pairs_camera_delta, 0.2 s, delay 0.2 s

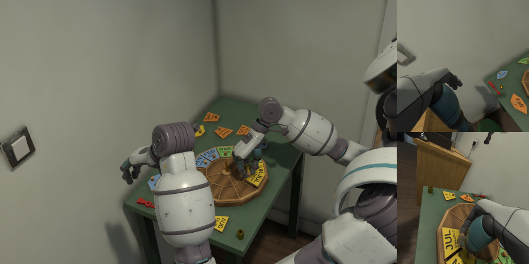R 187 150 1637, 13 82 56, -91 32 -25, 0, tips 21 43 153, 24 71 155, 9 55 79. L -133 149 1270, 8 78 62, 86 26 -43, 119, tips 21 14 152, 30 -130 154, 6 -130 154. Base. Camera 1205, -8 -78 -62

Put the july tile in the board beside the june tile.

R: position x=-2 y=+4 z=+5 rotation rx=+0.2 ry=-0.2 rz=-0.3 thumb thumb_x=+1 thumb_y=+13 thumb_z=-4 index index_x=+2 index_y=-13 index_z=-5 middle middle_x=+0 middle_y=+0 middle_z=+0 | L: position x=+0 y=+0 z=+0 | base forward=+0 left=+0 turn_left=+0.0
